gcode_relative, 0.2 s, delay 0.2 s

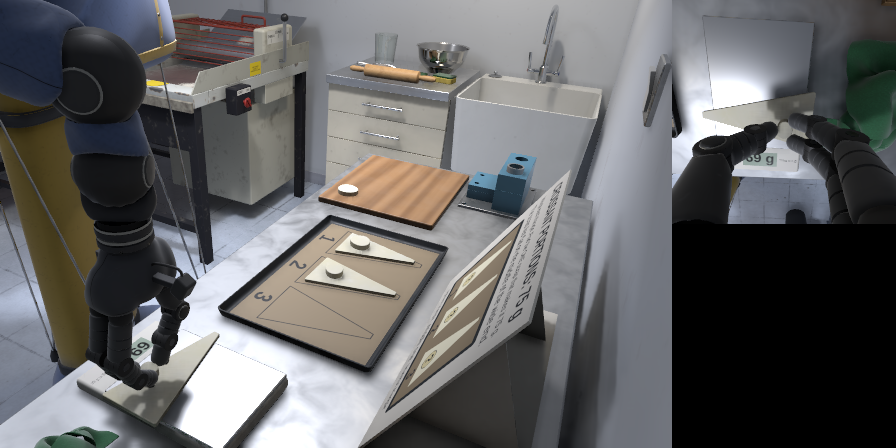R 529 -736 76, 0 1 -100, -30 -95 -1, 11, tips 0 -19 177, 15 14 177, -15 14 178. Camera 838 -1182 549, -15 87 -47, 98 19 4

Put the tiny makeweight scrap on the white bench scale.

G91 G1 X-0.5 Y0.3 Z-0.4 A0.0 B0.0 C0.0 S11.9
M100 (thumb) 0.0 -4.0 1.0
M100 (index) 0.0 4.6 1.4
M100 (middle) 0.0 3.3 0.1
